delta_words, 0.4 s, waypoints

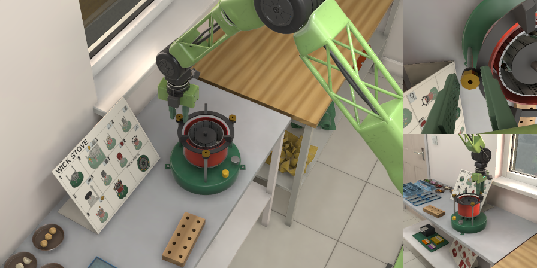R -61 1273 1176, 0 100 0, 93 0 -36, 30. Base. Camera 1445, 0 75 66, 100 0 0

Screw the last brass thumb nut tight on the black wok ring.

R right 0 ccw 38 B500500501
